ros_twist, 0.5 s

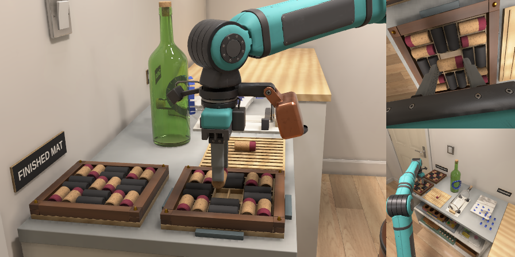R 598 687 75, 0 0 -100, 21 -98 0, 49. Camera 338 1398 405, 38 -87 -32, -92 -39 -3

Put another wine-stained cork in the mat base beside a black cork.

twist: {linear: {x: 0.001, y: 0.001, z: -0.051}, angular: {x: 0.00, y: 0.00, z: 0.00}}
gripper: {position: 0.039}
